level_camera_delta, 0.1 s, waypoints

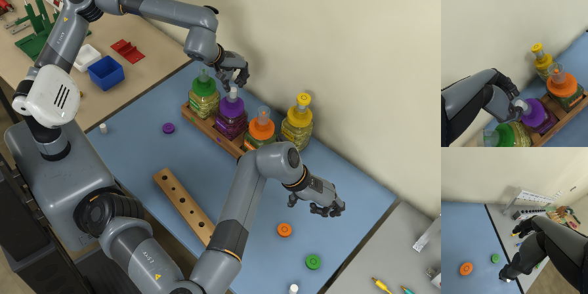R 239 957 524, -1 100 -1, 99 0 -15, 85, tips 17 -4 124, 28 97 125, 6 98 124, -13 40 66. L 53 952 928, 1 100 0, -81 1 -59, 25, tips 17 -26 124, 25 -67 125, 6 -68 125, -13 -41 61. Base. Camera 1207, 1 81 59, 100 -1 0

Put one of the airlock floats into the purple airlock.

R500500500500501500500t500500500i500499500m500500500r500500499 L500499500499500499501t500500500i500500500m500501499r500501505 B500500500
